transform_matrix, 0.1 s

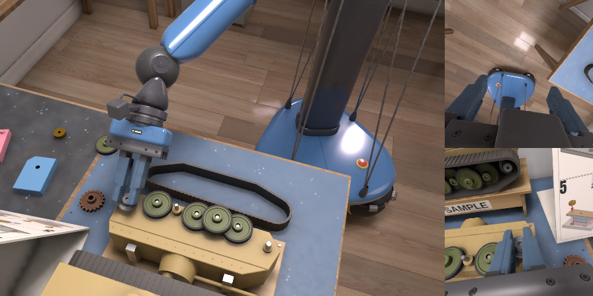R 611 -612 113, 80 -23 -55, -27 -96 1, 16. L 632 6 327, 1 -1 -100, 0 -100 1, 94. Base. Camera 950 -485 684, -61 5 -79, 4 100 4
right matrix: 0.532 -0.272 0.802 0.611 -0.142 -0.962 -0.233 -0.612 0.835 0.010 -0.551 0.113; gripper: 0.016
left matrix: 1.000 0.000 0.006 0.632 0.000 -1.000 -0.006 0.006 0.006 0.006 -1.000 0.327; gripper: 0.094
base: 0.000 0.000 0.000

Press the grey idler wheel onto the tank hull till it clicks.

right matrix: 0.570 -0.271 0.775 0.610 -0.157 -0.963 -0.221 -0.612 0.806 0.005 -0.591 0.089; gripper: 0.000
left matrix: 1.000 0.000 0.000 0.638 0.000 -1.000 0.000 0.000 0.000 0.000 -1.000 0.325
